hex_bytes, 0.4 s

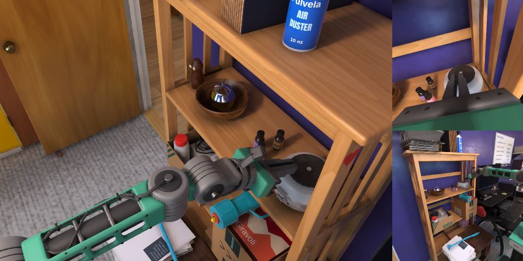R 221 685 535, 79 41 45, 49 0 -87, 7. Camera 2019, 0 72 69, 100 0 0

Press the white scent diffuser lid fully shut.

76C7F749280667F80B679
